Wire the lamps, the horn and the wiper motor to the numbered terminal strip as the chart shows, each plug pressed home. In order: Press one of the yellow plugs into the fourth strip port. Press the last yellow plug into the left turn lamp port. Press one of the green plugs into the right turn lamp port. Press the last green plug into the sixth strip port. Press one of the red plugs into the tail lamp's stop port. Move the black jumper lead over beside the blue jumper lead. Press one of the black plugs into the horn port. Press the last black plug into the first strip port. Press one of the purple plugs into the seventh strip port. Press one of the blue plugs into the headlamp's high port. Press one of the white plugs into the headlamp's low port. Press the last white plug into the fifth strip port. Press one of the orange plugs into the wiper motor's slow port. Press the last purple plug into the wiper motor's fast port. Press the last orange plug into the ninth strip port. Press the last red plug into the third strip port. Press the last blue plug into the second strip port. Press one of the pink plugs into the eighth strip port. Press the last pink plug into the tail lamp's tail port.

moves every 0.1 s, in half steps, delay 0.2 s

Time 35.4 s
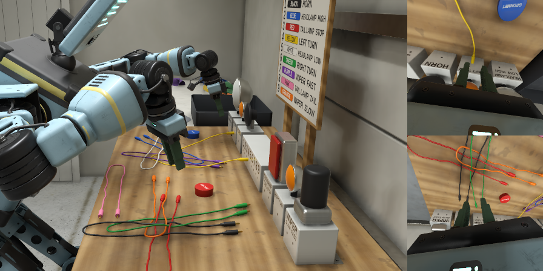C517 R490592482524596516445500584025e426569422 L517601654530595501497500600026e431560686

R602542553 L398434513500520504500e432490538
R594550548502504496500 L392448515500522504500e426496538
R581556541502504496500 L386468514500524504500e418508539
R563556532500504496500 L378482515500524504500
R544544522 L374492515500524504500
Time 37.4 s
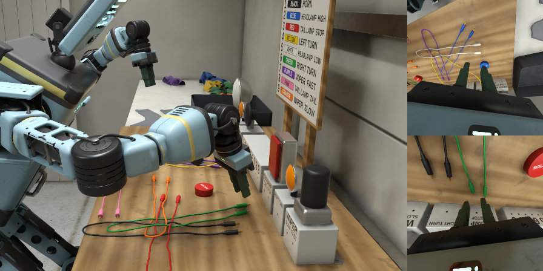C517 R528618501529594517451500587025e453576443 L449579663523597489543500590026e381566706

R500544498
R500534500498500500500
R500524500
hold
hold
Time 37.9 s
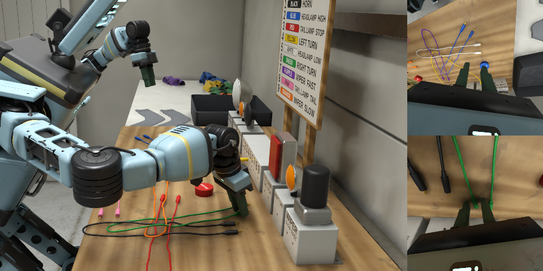C517 R527630500528594516450500587025e452582443 L449579663523597489543500590026e381566706

hold
R500502500500500500475
R500500500
hold
R500500500
hold
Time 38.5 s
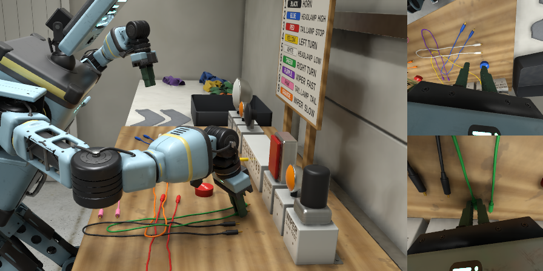C517 R527631500529594516450500587010e451582442 L449579663523597489543500590026e381566706

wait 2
R500492500
R500480498
R505458490502506500500
R510440481502512500500e500468496
R515424463500524500500
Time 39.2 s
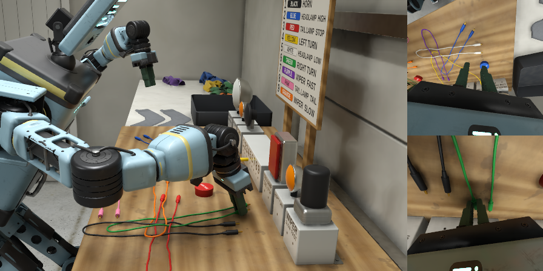C517 R527629500529594516450500587010e451582442 L449579663523597489543500590026e381566706

R523416446500534500500
R528426436500540500500
R528444438500540500500
R522466450500532500500
R517482465500522500500
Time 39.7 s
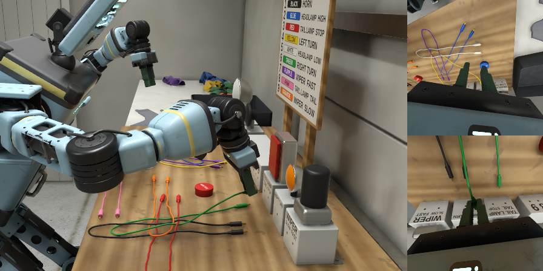C517 R532610489532594510473500596010e451573442 L449579663523597489543500590026e381566706

R510494483500512500500
hold
R500500500
hold
hold
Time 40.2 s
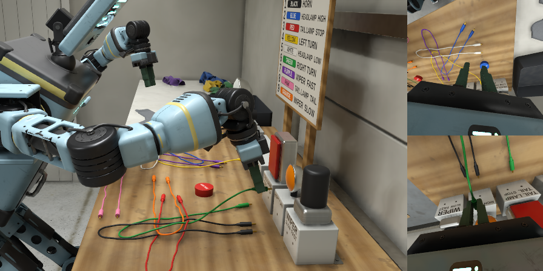C517 R536605481533594504491500600010e452571442 L449579663523597489543500590026e381566706

hold
hold
hold
hold
hold
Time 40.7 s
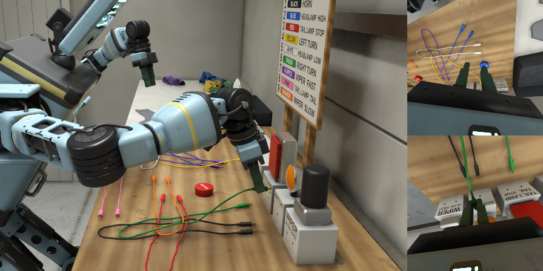C517 R536605481533594504490500600010e452571442 L449579663523597489543500590026e381566706

hold
hold
hold
hold
hold
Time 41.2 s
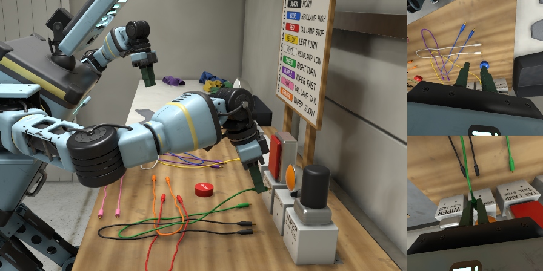C517 R536605481533594504490500600010e452571442 L449579663523597489543500590026e381566706

R502512504
R503528512498500498500
R504546520
R504554522
R506554519e505516507
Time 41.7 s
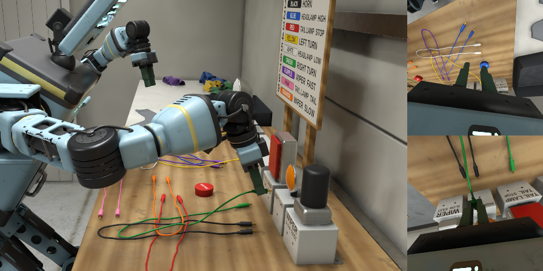C517 R536608482534594503491500600010e452572443 L449579663523597489543500590026e381566706

R505548512
R504534504
R502524500
R502512500
hold
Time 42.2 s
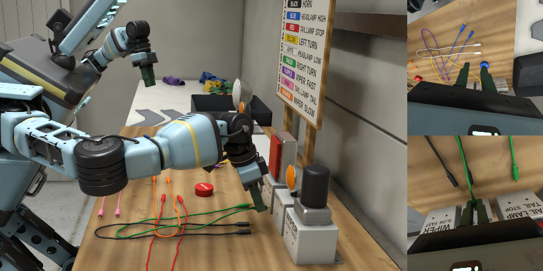C517 R538621486534594503490500600010e453577444 L449579663523597489543500590026e381566706

hold
hold
hold
R505500494
R507500489
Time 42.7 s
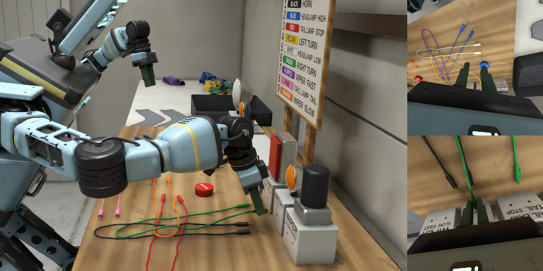C517 R538622486534594503490500600010e453578444 L449579663523597489543500590026e381566706

R509502493
R510504497
R510504501
R510504501
R512502501500502500500
